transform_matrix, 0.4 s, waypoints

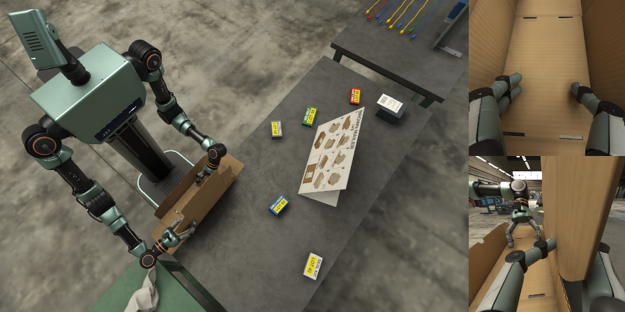R 517 -109 920, 7 100 -6, 100 -7 5, 0, tips 0 8 139, 12 21 145, -12 21 146. L 440 51 822, 8 -65 -76, -100 -4 -8, 79, tips 0 48 146, 12 -47 147, -12 -49 147. Base. Camera 860 -93 2093, -30 28 -91, 76 64 -6
right matrix: -0.043 0.997 0.069 0.517 0.062 -0.066 0.996 -0.109 0.997 0.047 -0.059 0.920; gripper: 0.000; thumb: 0.000 0.008 0.139; index: 0.012 0.021 0.145; middle: -0.012 0.021 0.146
left matrix: -0.022 -0.997 0.080 0.440 -0.760 -0.035 -0.648 0.051 0.649 -0.075 -0.757 0.822; gripper: 0.079; thumb: 0.000 0.048 0.146; index: 0.012 -0.047 0.147; middle: -0.012 -0.049 0.147
base: 0.000 0.000 0.000

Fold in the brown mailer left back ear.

right matrix: -0.017 0.998 0.063 0.517 0.069 -0.062 0.996 -0.107 0.997 0.022 -0.068 0.911; thumb: 0.000 0.023 0.128; index: 0.012 0.004 0.139; middle: -0.012 -0.001 0.137
left matrix: -0.034 -0.996 0.084 0.438 -0.768 -0.028 -0.640 0.058 0.639 -0.086 -0.764 0.843; gripper: 0.081; index: 0.012 -0.050 0.147; middle: -0.012 -0.050 0.147
